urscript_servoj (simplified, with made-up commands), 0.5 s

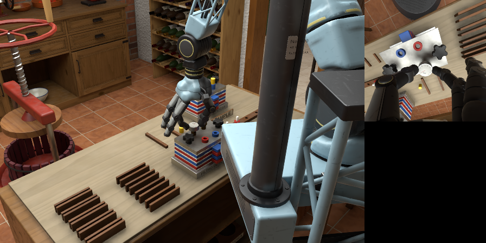R joints -17 37 13 123 -20 22 -57, 531 250 172, 0 0 -100, -22 98 0, 31, tips 0 -28 175, 30 103 173, 0 26 177, -30 97 175. Torso joints 686. Base. Camera -529 393 810, 86 -8 -51, -10 -99 -1
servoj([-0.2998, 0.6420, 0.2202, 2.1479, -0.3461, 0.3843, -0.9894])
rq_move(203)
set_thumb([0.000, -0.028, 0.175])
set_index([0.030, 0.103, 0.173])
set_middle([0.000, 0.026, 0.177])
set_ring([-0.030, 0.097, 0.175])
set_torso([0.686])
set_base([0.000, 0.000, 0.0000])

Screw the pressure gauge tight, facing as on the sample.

servoj([-0.4821, 0.6326, 0.0062, 2.1464, -0.0052, 0.3637, -0.3358])
rq_move(228)
set_thumb([0.000, -0.019, 0.173])
set_index([0.030, 0.096, 0.176])
set_middle([0.000, 0.011, 0.172])
set_ring([-0.030, 0.094, 0.176])
